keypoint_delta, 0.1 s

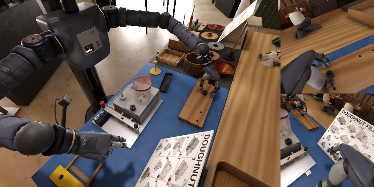R -140 458 184, 3 95 31, 99 1 -12, 96, tips 16 -10 124, 24 103 125, 6 103 126, -10 40 66, -21 39 59. L 349 565 512, -20 94 -29, -83 0 56, 38, tips 15 -20 125, 24 -73 125, 6 -73 125, -10 -41 66, -21 -39 60. Base. Camera 625, -4 75 66, 100 5 0

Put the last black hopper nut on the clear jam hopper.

R500500500t500500500i500501500m500500500r500500500l499500499 L500511501498501502506500498t500500500i499500500m500500500r500500500l500500500 B500500500
